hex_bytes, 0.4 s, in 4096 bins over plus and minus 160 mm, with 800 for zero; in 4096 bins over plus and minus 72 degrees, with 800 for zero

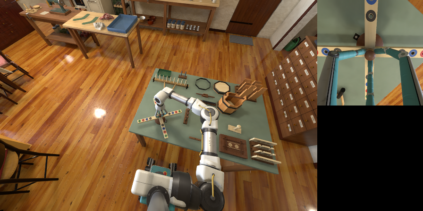R 10 1004 496, -1 100 -1, -97 0 23, 24, tips 0 -19 199, 16 9 199, -15 9 199. Base. Camera 1907, 0 86 52, 100 0 0

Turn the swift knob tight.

8067F180C8047F9556D8B80072083B91C88B8676E38D787E800800800
